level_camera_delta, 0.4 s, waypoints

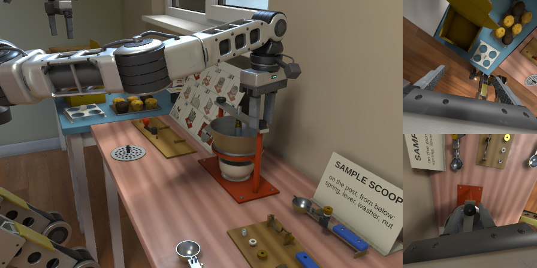R 140 295 771, 0 100 0, -73 0 -68, 38. L -525 195 1404, 0 100 0, 74 0 -67, 110. Base. Camera 494, 0 39 92, 100 -1 0

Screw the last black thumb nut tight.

R500499500500404500462 L500500500 B500500500
